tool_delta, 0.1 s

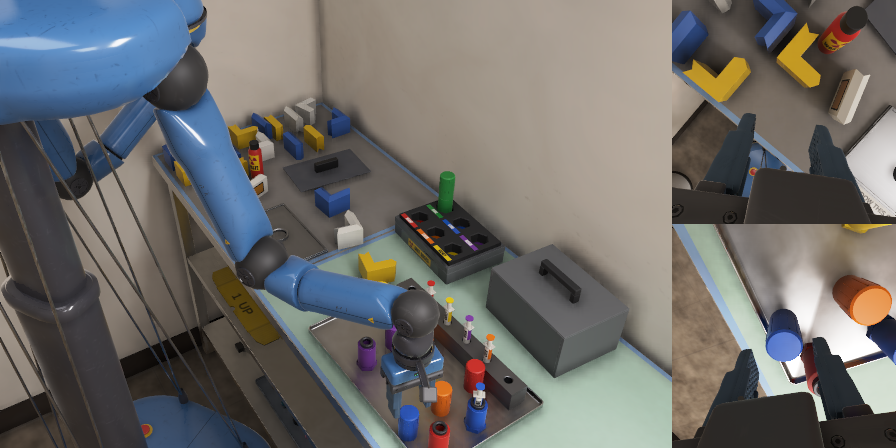R 104 1009 766, 0 100 0, 93 0 37, 50. L -368 922 1532, 15 94 31, 89 0 -46, 50. Base. Camera 1104, -2 62 79, 100 3 0

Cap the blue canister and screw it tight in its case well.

R500500500500500500500 L500500500 B500500500
